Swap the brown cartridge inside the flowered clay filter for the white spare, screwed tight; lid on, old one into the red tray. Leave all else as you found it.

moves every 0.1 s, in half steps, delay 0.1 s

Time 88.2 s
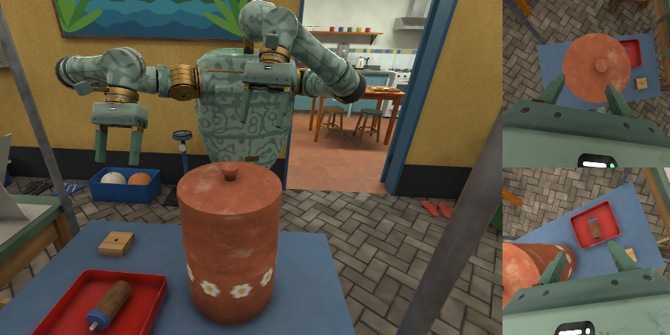C526 R425562377495589455403506524079e371523444 L506540384480587454408500540075e572527441

hold
hold
hold
hold
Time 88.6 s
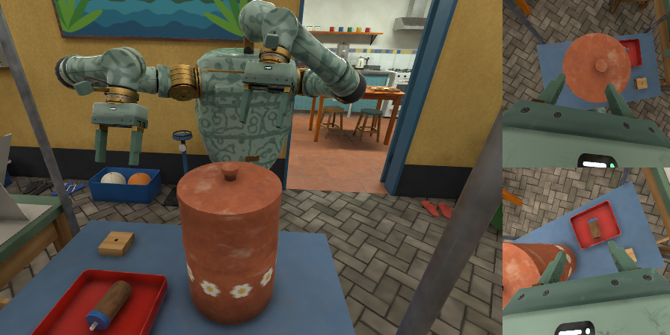C526 R425562377495589455403506524079e371523444 L506540385480587454408500540075e572527441

done
